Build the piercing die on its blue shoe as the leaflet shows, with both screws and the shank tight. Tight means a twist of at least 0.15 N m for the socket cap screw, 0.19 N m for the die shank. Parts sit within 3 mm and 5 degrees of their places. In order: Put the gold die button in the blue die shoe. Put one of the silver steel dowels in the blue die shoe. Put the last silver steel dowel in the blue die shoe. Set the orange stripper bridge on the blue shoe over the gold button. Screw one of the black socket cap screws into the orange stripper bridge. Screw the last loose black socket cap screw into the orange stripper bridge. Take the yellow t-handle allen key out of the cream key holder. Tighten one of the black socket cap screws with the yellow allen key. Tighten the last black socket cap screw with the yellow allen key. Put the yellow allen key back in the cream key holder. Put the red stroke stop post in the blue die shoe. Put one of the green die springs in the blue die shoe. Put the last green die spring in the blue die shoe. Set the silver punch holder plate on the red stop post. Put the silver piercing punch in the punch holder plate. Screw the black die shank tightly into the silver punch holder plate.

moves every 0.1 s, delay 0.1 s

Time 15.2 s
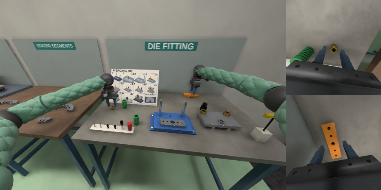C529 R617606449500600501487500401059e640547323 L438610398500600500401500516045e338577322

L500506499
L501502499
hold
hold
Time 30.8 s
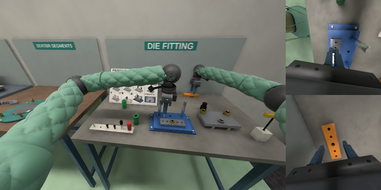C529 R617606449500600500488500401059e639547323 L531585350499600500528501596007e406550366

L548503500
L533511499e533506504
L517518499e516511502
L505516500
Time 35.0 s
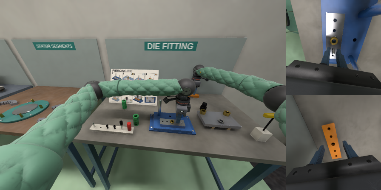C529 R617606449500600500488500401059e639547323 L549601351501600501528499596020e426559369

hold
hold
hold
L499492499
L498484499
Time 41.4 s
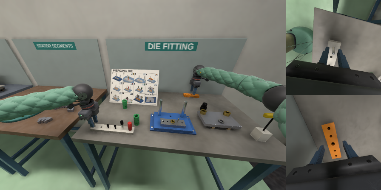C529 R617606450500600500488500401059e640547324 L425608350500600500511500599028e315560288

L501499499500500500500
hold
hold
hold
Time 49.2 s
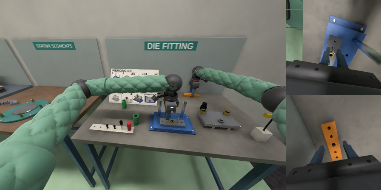C529 R616610450500600500488500401059e638548324 L532595352500600501503499600031e409557366

R498511499 L451491495499461500500e453497487
R498509499 L444497495499455500500
R498501500 L443495496500454500500
L444499494500455500500
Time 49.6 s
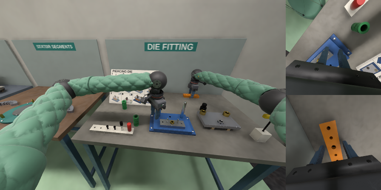C529 R615616450500600500488500401059e638552324 L509593350500600501441499581031e385554359

L445497495499455500500
L445497494499455500500e447500470
L445497494499455500500e446498466
L445497495500455500500e447499463
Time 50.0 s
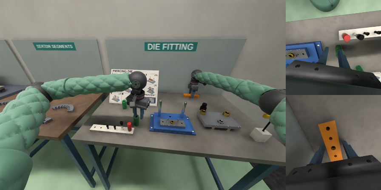C529 R616616450500600500488500401059e639551324 L489592349500600500406500535031e367553349

L446496495500455500500e450500461
L448496495500456501500
L452498495499460501500
R501499499 L462499496500468500500
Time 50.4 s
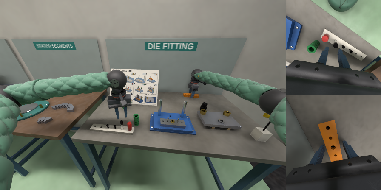C529 R616615450500600500488500401059e639551325 L467590347500600500404500472031e346551332

L471502497500476500500
L485505498500487500500
R501499499500500500460 L496506499
R501499499500500500460 L501504499500499501500
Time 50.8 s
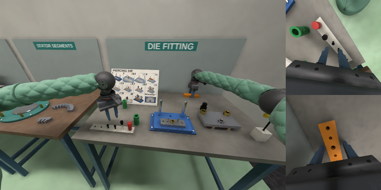C529 R616615451500600500487500401059e639551325 L456592346501600500417501444031e335552320

R501499498500500500460
R500499498500500500460
hold
hold
hold
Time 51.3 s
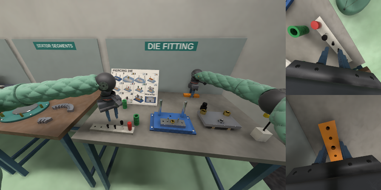C529 R616615450500600500487500401040e639551325 L456593346500600500417500444031e334553320

hold
L502499499
L503499499
hold
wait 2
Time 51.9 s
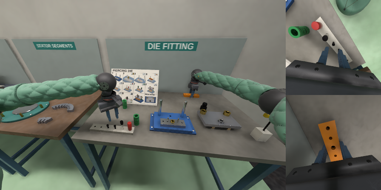C529 R616615450500600500488500401040e639551325 L457593346500600500417500444031e335553321

R500493499
R499485497
R493473489
R486465479
R478463467
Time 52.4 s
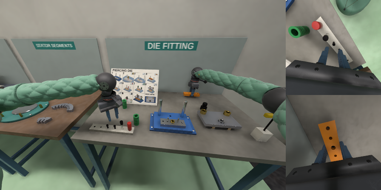C529 R613609447501600500487500401040e640549323 L457593346500600500417500444031e335553320

R472469461
R469474459
R469477459
R469476458e511490488
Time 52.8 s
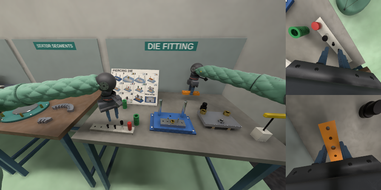C529 R600597430501600500487500401040e652542313 L457593346500600500417500444031e335553321

R469476457e510489488
R468474456500499500500
R468475457 L500498498
R468475457
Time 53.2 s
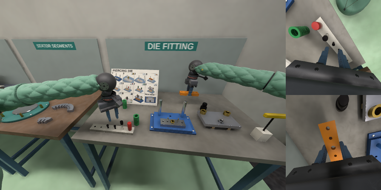C529 R589590414501600500488501401040e657538308 L457593346500600500417500444031e335553321

R468476457
R468475457e502492496
R469475458e501489496
R468475457e499489498
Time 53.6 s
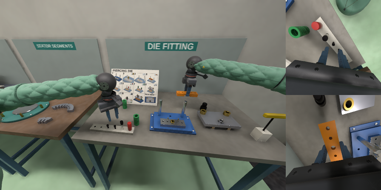C529 R576581397501600500488500401040e660534303 L457593346500600500417500444031e335553321

R468475457e498489499
R468475457e497488500
R469476457e496488501
R469476457e495488502
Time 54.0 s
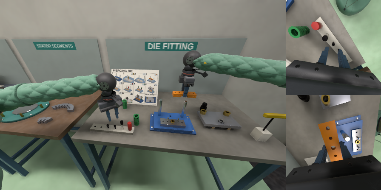C529 R561571377501600500488500401040e661527300 L457593347500600500417500444031e335553321

R469476458e493488504
R468479457e492490506
R468486457e491491507
R473507463500499500500e493499508
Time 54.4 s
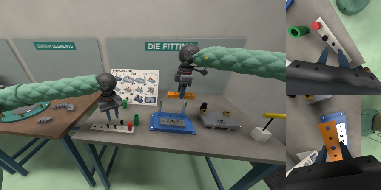C529 R547565359501600500488500401040e658522301 L457593347500600500417500444031e335553321

R481528473e496511509
R491542485e499521509
R498544495e499524509
R500539498e500521507
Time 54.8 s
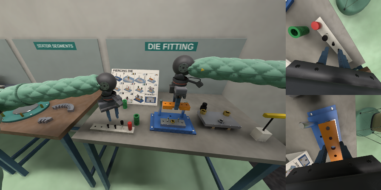C529 R542581353501600500489500401040e658528304 L457593347500600500417500444031e335553322

R500529498e501517505
R500517498e500513504
R501509498e500510503
R501502499e498504503
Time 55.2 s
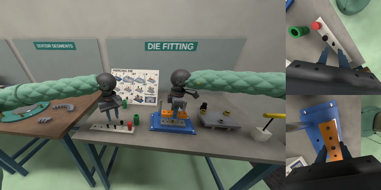C529 R542591352501600500489500401040e658532305 L457593347500600500417500444031e335553321

R501498499e499502502
Re497502503
hold
hold
hold
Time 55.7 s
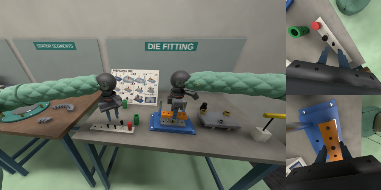C529 R542592352501600500489500401040e658533305 L457593347500600500417500444031e335553321

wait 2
R501501499
R502505499500501500500
R502506499
R501504499
R501501498
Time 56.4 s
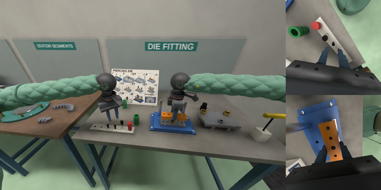C529 R542595352501600500488500401040e659535305 L457593347500600500417500444031e335553321

hold
hold
hold
R500501499
